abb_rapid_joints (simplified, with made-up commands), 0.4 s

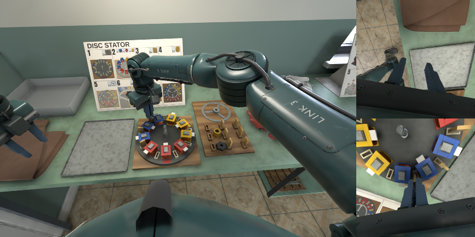R joints 90 -10 -111 41 -74 77 11, 554 58 78, 0 0 -100, -62 78 0, 4. L joints 91 77 -91 114 -90 90 -75, 393 364 148, 1 0 -100, 93 -37 1, 41. Torso joints 380. Base. Camera 109 -9 508, 69 -7 -72, -11 -99 0
T_ROB_R: MoveAbsJ [90.3,-10.5,-110.7,41.4,-73.8,76.8,11.4], v10, fine, tool0;
T_ROB_R: g_MoveTo 3.7;
T_ROB_L: MoveAbsJ [91.3,77.2,-91.2,113.6,-89.8,89.6,-75.0], v10, fine, tool0;
T_ROB_L: g_MoveTo 41.1;
Set_torso [379.7];
Set_base [0.0,0.0,0.0];

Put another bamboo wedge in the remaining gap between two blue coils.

T_ROB_R: MoveAbsJ [89.1,-10.9,-111.1,40.5,-74.2,76.0,11.0], v30, fine, tool0;
T_ROB_R: g_MoveTo 0.0;
Set_base [-0.1,-0.1,0.0];
